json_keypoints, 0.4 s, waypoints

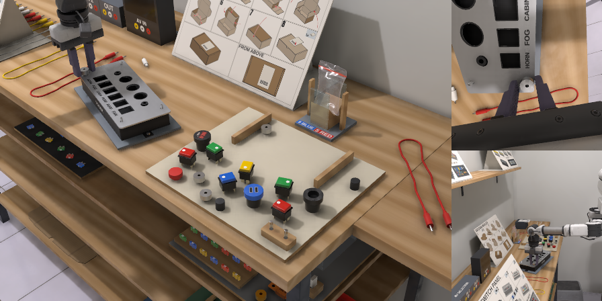R 658 269 67, -1 0 -100, -99 12 1, 28. Base. Camera -36 -823 736, 59 54 -60, 66 -75 -4
{"arm": {"points": [658.5, 268.5, 186.8, 681.5, 265.8, 66.6, 633.6, 271.6, 67.0]}, "base": [0.0, 0.0, 0.000]}

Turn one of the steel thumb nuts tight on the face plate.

{"arm": {"points": [658.3, 268.4, 187.1, 667.4, 267.3, 67.0, 647.2, 269.8, 67.2]}}
